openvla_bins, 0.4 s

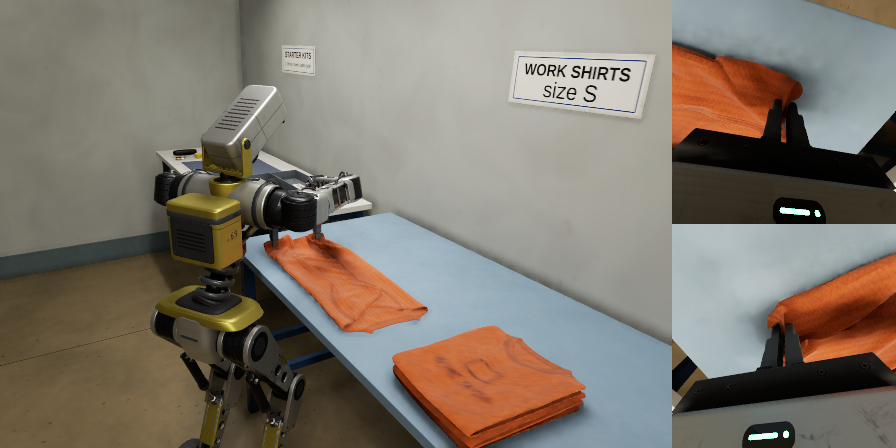R -74 46 1893, -1 94 33, 50 29 -81, 5. L -229 69 1813, 0 95 32, -51 -28 81, 8. Base. Camera 724, 2 -94 -34

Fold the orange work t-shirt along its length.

134 108 111 137 126 132 10 133 108 111 132 127 130 18 128 128 128
